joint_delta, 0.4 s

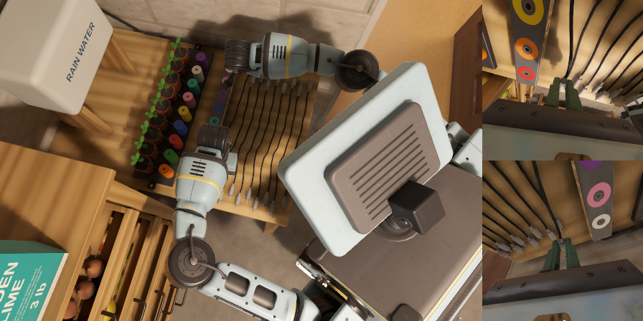R joints 132 5 -111 43 -89 92 -71, 692 -170 68, 11 -36 -93, 96 29 0, 12. L joints 139 23 -112 88 -71 94 4, 520 165 53, -17 25 -96, -82 -57 0, 12. Torso joints 352. Base. Camera 290 237 1030, 22 -16 -96, -73 -68 -5

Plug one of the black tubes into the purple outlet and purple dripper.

R594657556747592589757488 L558592545709450296758488 T499 B500500500
